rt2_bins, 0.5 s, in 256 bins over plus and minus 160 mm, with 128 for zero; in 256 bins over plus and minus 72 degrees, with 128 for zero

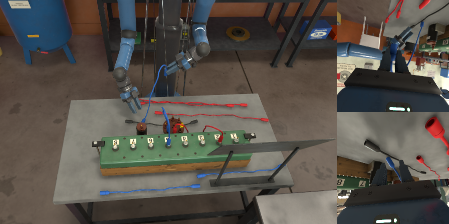R 467 -76 872, 39 49 -78, -88 45 -16, 36. L 294 66 1046, 33 -77 -55, 92 40 0, 17. Base. Camera 1343 201 2038, -61 -7 -79, -17 98 5

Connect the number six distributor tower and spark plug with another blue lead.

0 156 156 100 106 106 137 255 128 128 128 128 128 128 254 128 128 128
